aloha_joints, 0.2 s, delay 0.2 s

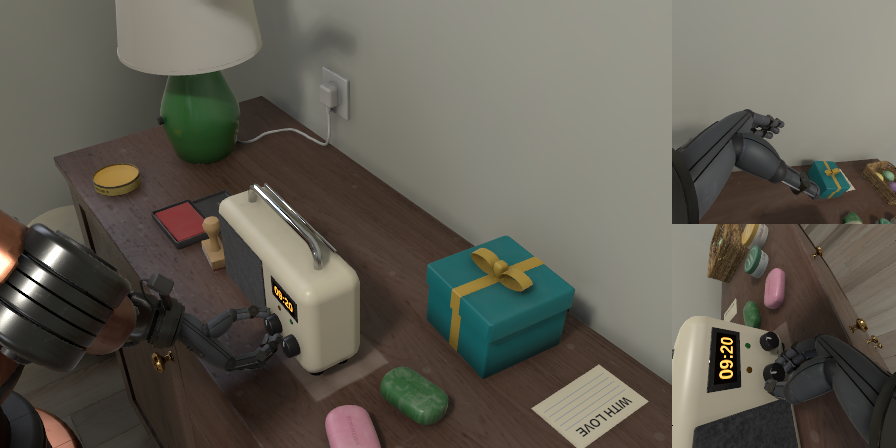R joints 63 92 24 112 -18 -89 79, 437 -297 55, 100 -4 -1, -3 -70 -71, 22, tips 13 23 104, 18 57 105, 4 56 104, -10 54 102. L joints 22 44 37 104 -52 -14 72, 586 -28 429, 7 -92 -38, -100 -8 1, 81, tips 13 10 103, 18 -89 104, 3 -89 105, -11 -90 102. Torso joints 273. Camera 140 -912 700, 45 68 -58, 83 -56 -2
[0.377, 0.775, 0.640, 1.817, -0.911, -0.253, 1.265, 1.00, 0.013, 0.010, 0.103, 0.018, -0.089, 0.104, 0.003, -0.089, 0.105, -0.011, -0.090, 0.102, 1.102, 1.611, 0.423, 1.955, -0.312, -1.549, 1.380, 0.27, 0.013, 0.023, 0.104, 0.018, 0.057, 0.105, 0.004, 0.056, 0.104, -0.010, 0.054, 0.102, 0.273]

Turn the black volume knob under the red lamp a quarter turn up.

[0.375, 0.774, 0.638, 1.817, -0.908, -0.253, 1.264, 1.00, 0.013, 0.010, 0.103, 0.018, -0.089, 0.104, 0.003, -0.089, 0.105, -0.011, -0.090, 0.102, 1.124, 1.596, 0.435, 1.972, -0.314, -1.503, 1.416, 0.07, 0.014, 0.032, 0.102, 0.018, 0.050, 0.104, 0.004, 0.054, 0.104, -0.010, 0.051, 0.102, 0.273]
